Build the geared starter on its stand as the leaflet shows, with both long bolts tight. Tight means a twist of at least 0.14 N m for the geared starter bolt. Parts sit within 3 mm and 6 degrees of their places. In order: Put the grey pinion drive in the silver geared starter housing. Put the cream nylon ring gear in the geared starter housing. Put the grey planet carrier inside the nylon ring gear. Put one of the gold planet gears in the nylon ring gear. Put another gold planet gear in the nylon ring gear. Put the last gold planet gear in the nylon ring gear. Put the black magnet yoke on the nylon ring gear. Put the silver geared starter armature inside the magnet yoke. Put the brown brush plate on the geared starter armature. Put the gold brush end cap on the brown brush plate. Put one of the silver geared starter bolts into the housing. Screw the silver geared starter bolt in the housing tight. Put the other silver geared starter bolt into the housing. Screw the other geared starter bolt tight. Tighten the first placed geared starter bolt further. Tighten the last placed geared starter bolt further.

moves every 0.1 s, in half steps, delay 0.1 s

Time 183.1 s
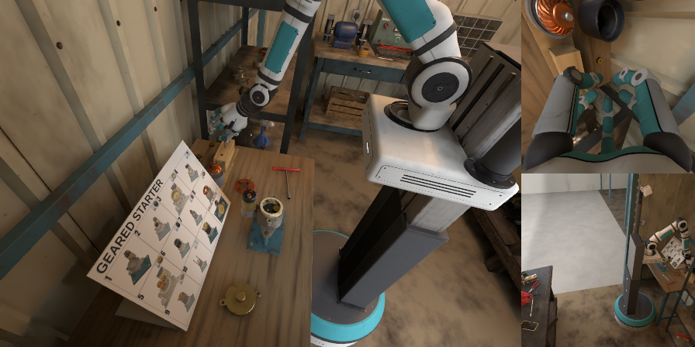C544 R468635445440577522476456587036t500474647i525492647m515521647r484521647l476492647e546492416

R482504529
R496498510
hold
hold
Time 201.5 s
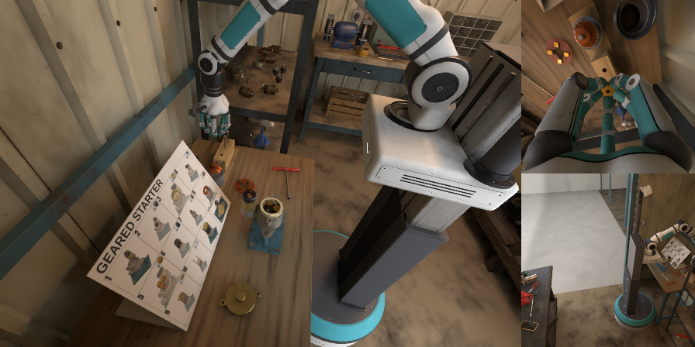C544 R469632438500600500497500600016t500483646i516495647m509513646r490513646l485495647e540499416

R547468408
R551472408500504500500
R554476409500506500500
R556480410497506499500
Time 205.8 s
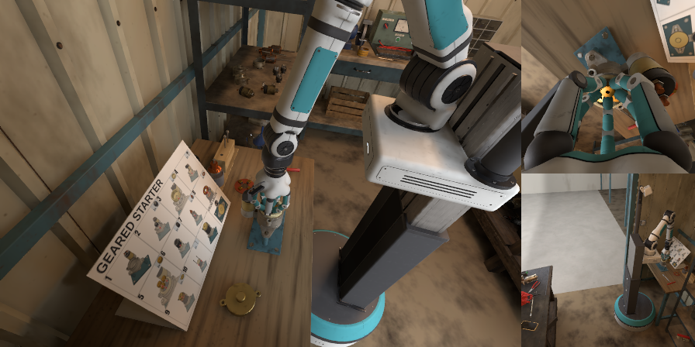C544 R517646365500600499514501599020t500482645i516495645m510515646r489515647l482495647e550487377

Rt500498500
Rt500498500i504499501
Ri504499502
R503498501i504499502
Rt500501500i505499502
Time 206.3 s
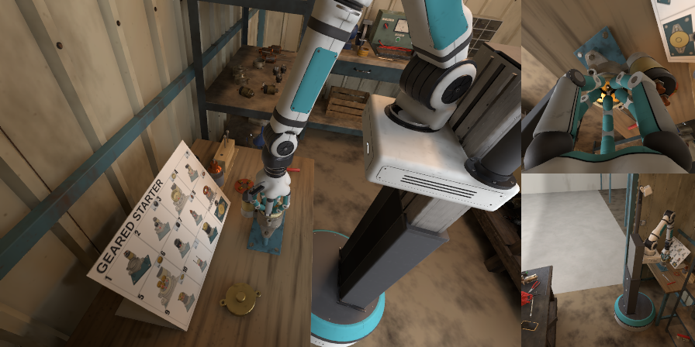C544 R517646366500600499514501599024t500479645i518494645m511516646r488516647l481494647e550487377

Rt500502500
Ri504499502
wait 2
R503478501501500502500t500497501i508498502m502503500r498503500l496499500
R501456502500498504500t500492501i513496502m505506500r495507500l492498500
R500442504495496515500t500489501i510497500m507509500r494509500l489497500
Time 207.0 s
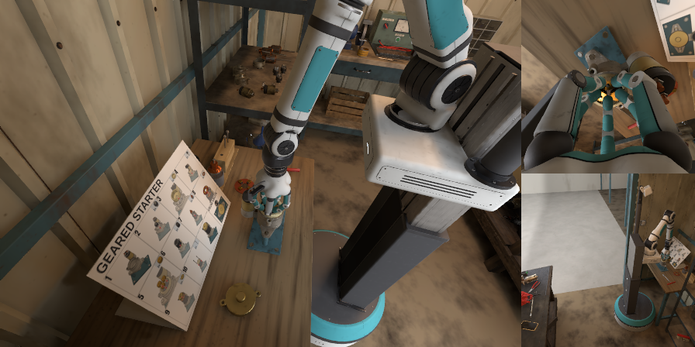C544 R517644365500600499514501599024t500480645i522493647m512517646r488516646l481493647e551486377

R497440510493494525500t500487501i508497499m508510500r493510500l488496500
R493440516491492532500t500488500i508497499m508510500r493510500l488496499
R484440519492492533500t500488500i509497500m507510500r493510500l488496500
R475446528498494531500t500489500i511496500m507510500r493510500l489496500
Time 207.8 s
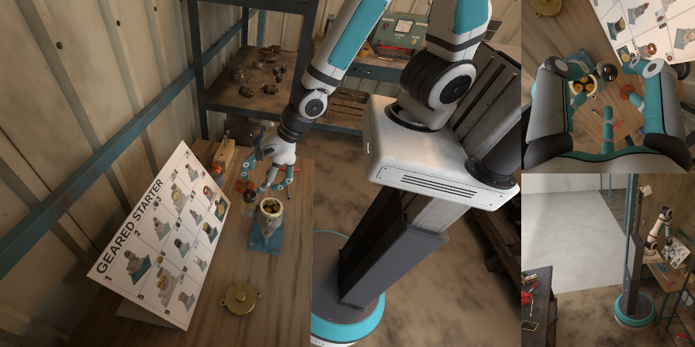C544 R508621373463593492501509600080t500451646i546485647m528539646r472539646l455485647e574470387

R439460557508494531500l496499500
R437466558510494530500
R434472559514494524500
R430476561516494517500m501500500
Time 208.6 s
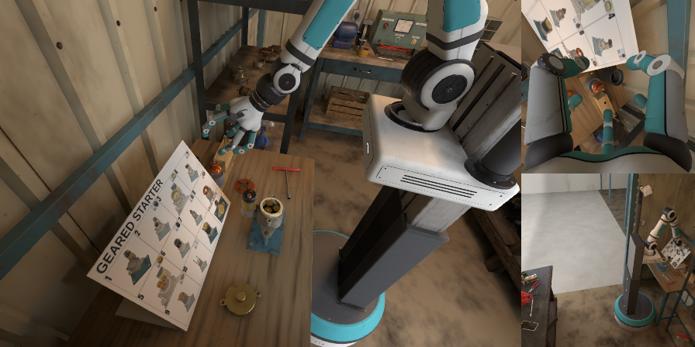C544 R478607398438578501489490599094t500445646i552483647m533544646r467545646l448483647e570471396

R456492540509496494500
R475494523505498491500
R482494520504498490500
R482494525504498488500
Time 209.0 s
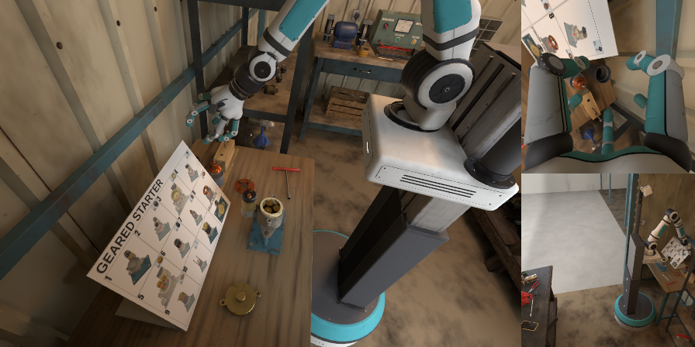C544 R466606407441581505485484598094t500445646i552483647m533544646r467545646l448483647e565474399

R477494524504498488500
R475494523500496485500
R477496522500496483500
R486496514
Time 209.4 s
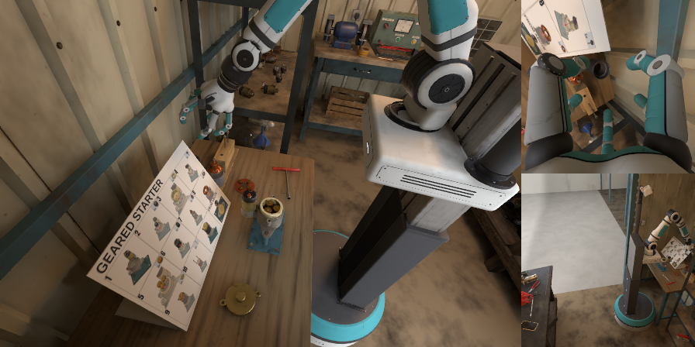C544 R461605412449586506482483597094t500445646i552483647m533544646r467545646l448483647e562476400

R498498505501500497500
hold
hold
hold
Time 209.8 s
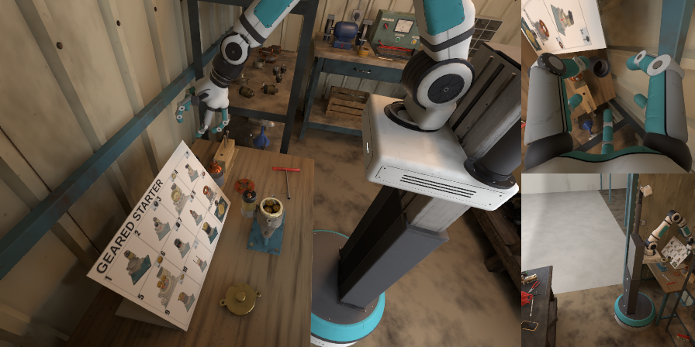C544 R460605413453588505480484597094t500445646i552483647m533544646r467545646l448483647e560477401

R503498507
R502496532502500499500
R500498558506502498500
R483514570505502491500
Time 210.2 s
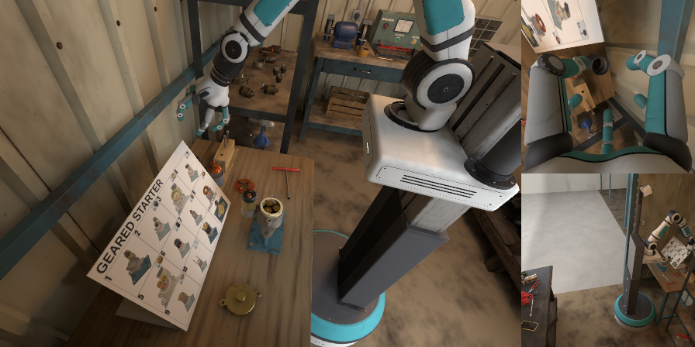C544 R459605418454588507480482596094t500445646i552483647m533544646r467545646l448483647e560477402

R466536566502502484500
R453558545497500476500
R451570522493500468500
R455578505493500466500
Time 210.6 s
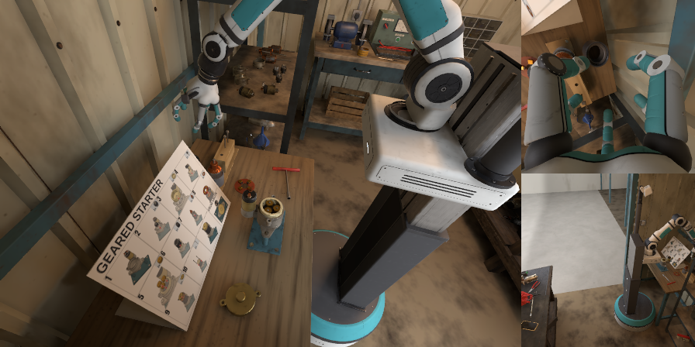C544 R450617429471595506478488597094t500445646i552483647m533544646r467545646l448483647e545491409

R462582498493500466500
R472584496493500466500
R479588496494500470500
R483592496496500480500
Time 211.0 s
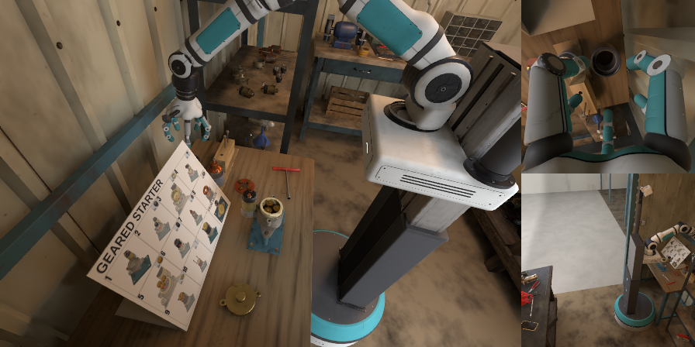C544 R444633429493600501476498597094t500445646i552483647m533544646r467545646l448483647e532508411

R490592497498500490500
R496574500
R500552500
R503526501
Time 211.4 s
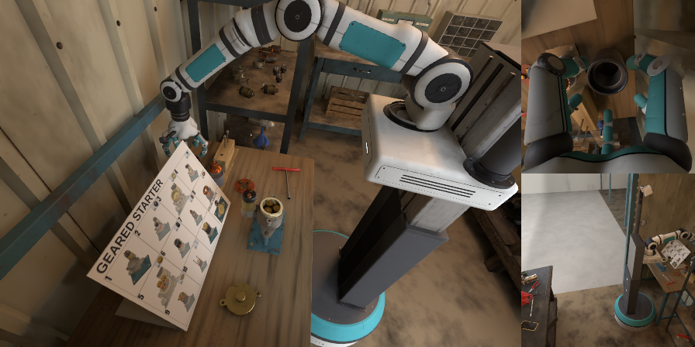C544 R442651428501600500476501597094t500445646i552483647m533544646r467545646l448483647e524528412

hold
hold
hold
R503516501
R503534501
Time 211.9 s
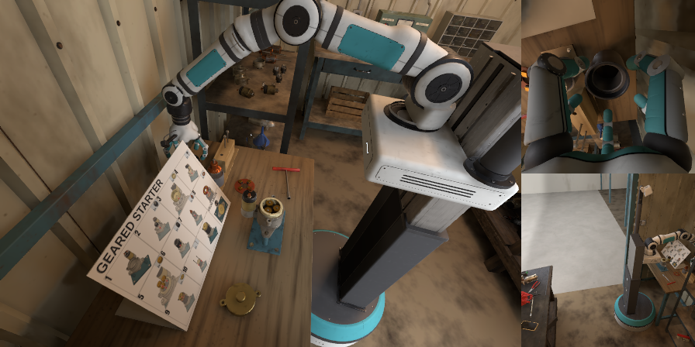C544 R442654428500600500476500597094t500445646i552483647m533544646r467545646l448483647e523532412

R503542501
R503534501
R504520500
R503504501
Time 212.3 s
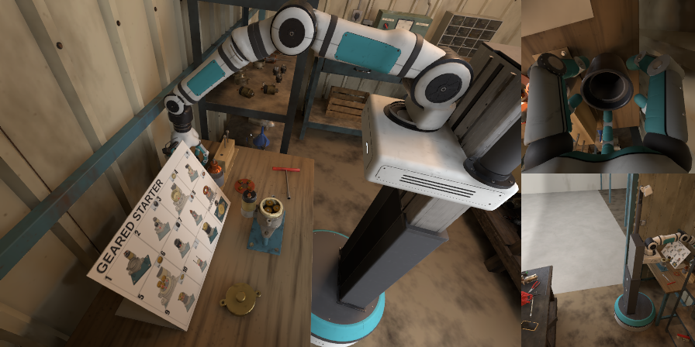C544 R442662428501600500476501597094t500445646i552483647m533544646r467545646l448483647e522537412

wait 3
Rt500502500i498500500m499499500r501499500l502500500
Rt500505500i495501500m497496500r503496500l505501500
R503498501
Rt500505500i495502500m497496500r503496500l505502500
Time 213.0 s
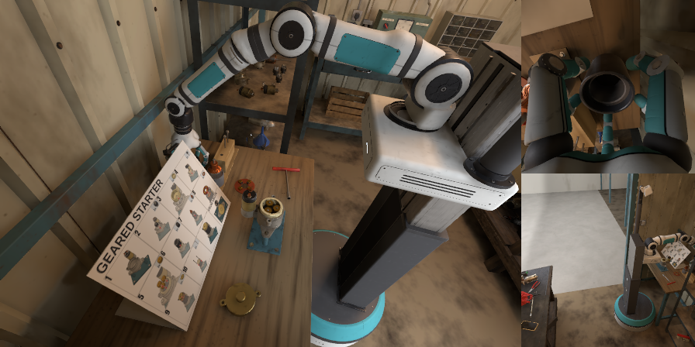C544 R442663428500600500476500597091t500447646i551483647m532543646r468544646l449483647e522538412

Rt500505500i495502500m497496500r503496500l505502500
Rt500505500i495502500m497496500r503496500l505502500
Rt500499500i495502500m497496500r503496500l505502500
Rt500499500i499500500m497496500r503496500l499500500
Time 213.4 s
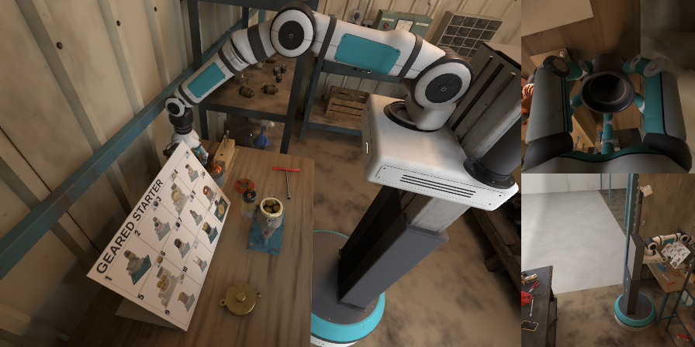C544 R442663428500600500476500597080t500452647i545485647m528539646r472539647l454485647e522538412

Rt500501500i499500500m499500500r501499500l501500500
Rt500512497i485505496m491489496r509488496l515505496
Rt500522494i471510489m483477490r517477490l529510490
Rt500528490i463512483m478470484r523470484l537512484
R503492501
R503472501
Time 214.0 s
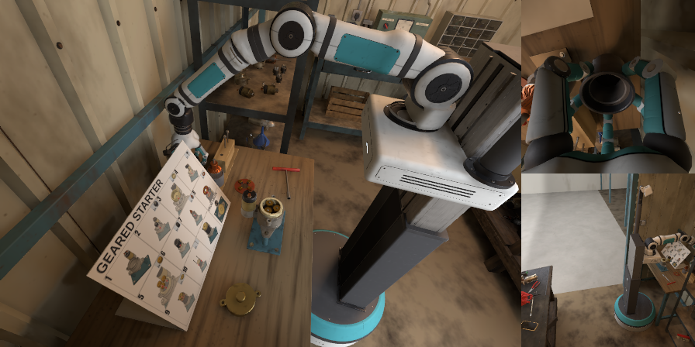C544 R442663428501600500476500597074t500454646i543486646m526536646r474536646l456486646e522538412

R503446501
R502408499
R507382497
R510376494
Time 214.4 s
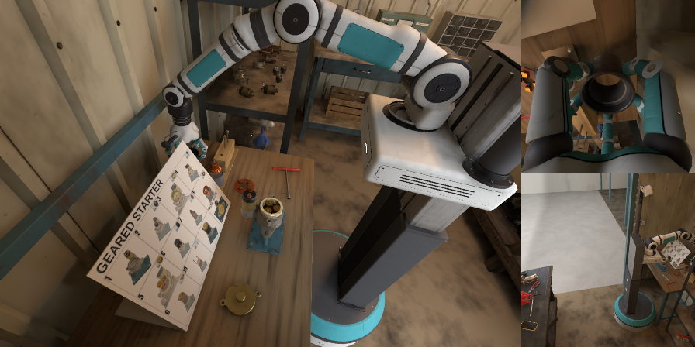C544 R443651427500600500476500597074t500454646i543487646m526536646r474536646l456486646e524530412

R516382491
R519396488499502498500
R521402487
R526406483
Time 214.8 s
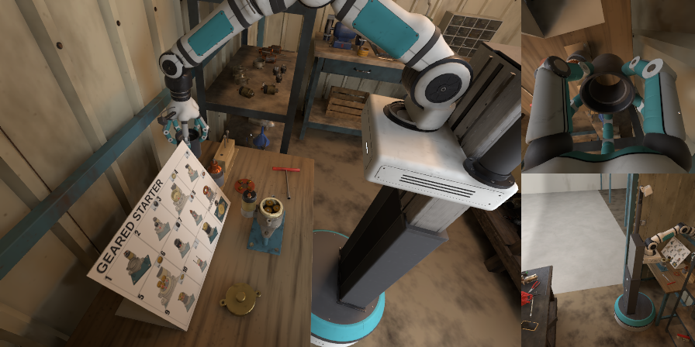C544 R447626425501600500477500597074t500454646i543487646m526536646r474536646l456486646e532509409

R532402478
R542402470
R547404468
R551414466500502500500
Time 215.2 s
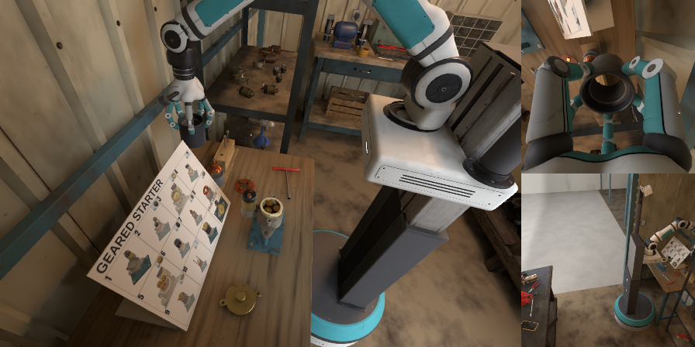C544 R453610419500600500477500597074t500454646i543487646m526536646r474536646l456486646e539497406

R550424464
R557432460
R565436454
R577442445
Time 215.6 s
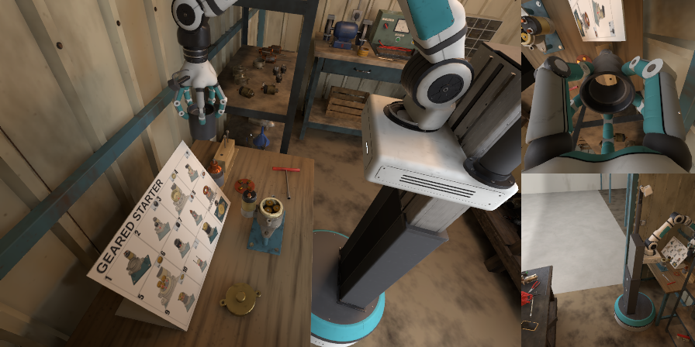C544 R466594409500600500478500597074t500454646i543487646m526536646r474536646l456486646e555480400

R584450440
R587462439
R587476439
R589492438499502498500
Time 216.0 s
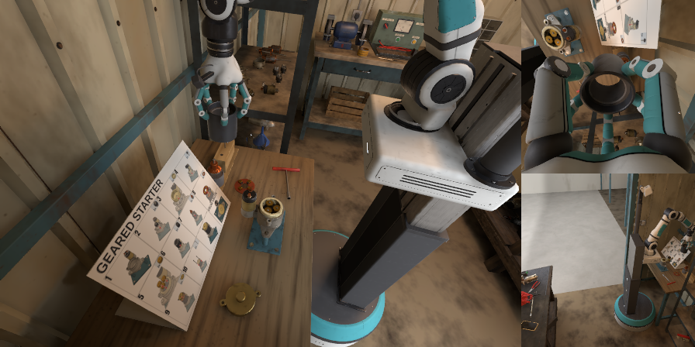C544 R482587397500600500478500598074t500454646i543487646m526536646r474536646l456486646e568473396

R588504436
R587516437
R584530440
R580546446
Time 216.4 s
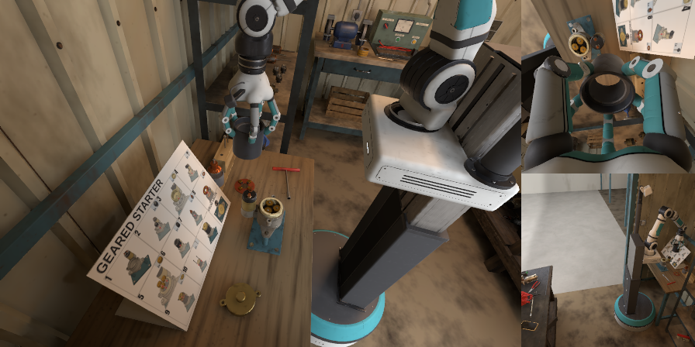C544 R500591383500600500479500598074t500454646i543487646m526536646r474536646l456486646e581467392

R573558451497502499500
R563570457
R552578464
R539582473
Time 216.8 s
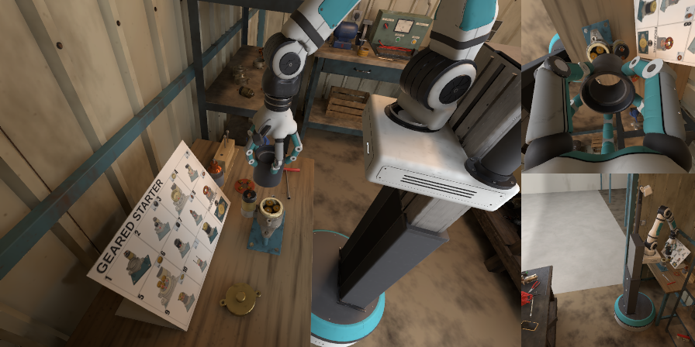C544 R515606372500600500480500598074t500454646i543487646m526536646r474536646l456486646e582467389

R527582482
R516570491
R510554498
R505524502
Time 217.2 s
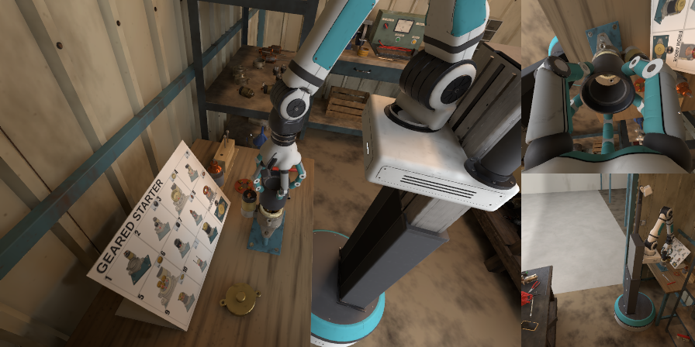C544 R519624369501600500480501598074t500454646i543486646m526536646r474536646l456486646e570472384

R505502502
R503490501
hold
hold
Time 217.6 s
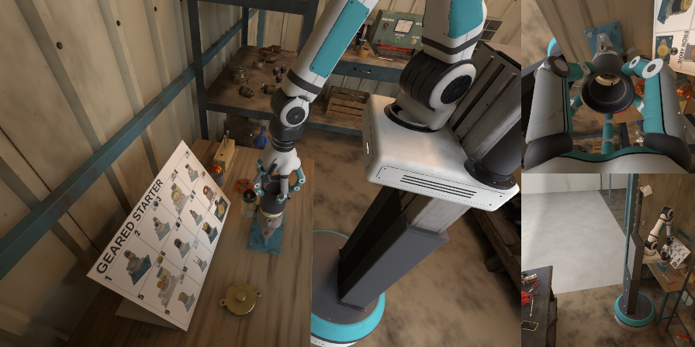C544 R520627369501600499479501598074t500454646i543486646m526536646r474536646l456486646e566474383

hold
R503504503
R503514503
R503514503
